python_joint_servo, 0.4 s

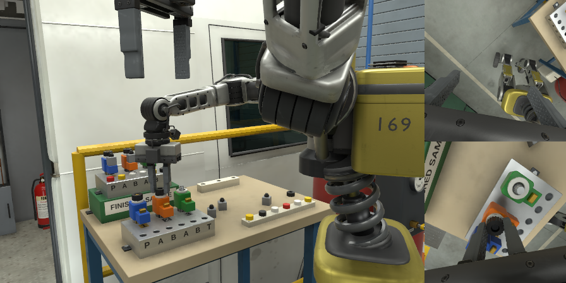R joints 88 28 -96 96 -92 83 148, 449 -90 124, 0 0 -100, -99 -16 0, 26. L joints 16 129 27 126 -33 97 -136, 225 257 412, 0 0 -100, 0 -100 0, 110. Torso joints 445. Base. Camera 0 643 391, 37 -91 -17, -93 -37 -2
right.servo_j([1.542, 0.497, -1.684, 1.667, -1.605, 1.445, 2.582])
right.gripper.move(0.026)
left.servo_j([0.276, 2.251, 0.479, 2.202, -0.573, 1.687, -2.368])
left.gripper.move(0.110)
torso.move(0.445)
base.move(0.000, 0.000, 0.000)

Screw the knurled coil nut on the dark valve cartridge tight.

right.servo_j([1.542, 0.496, -1.683, 1.665, -1.606, 1.446, 2.450])
right.gripper.move(0.041)
left.servo_j([0.277, 2.250, 0.479, 2.203, -0.573, 1.687, -2.368])
